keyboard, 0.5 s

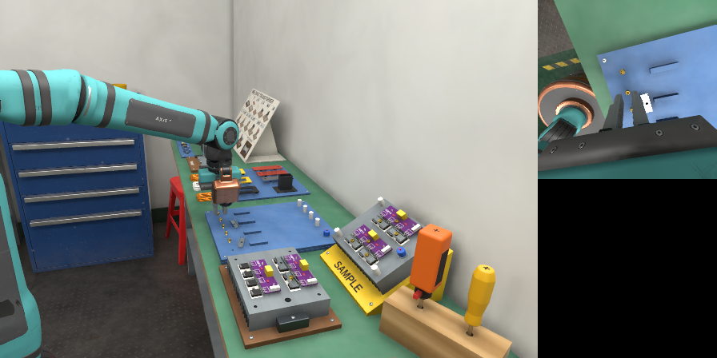R -124 460 948, 0 100 0, 95 0 30, 15. Base. Camera 497, 1 36 93, 100 -3 0

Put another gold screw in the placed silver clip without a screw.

> d1 f18 w1
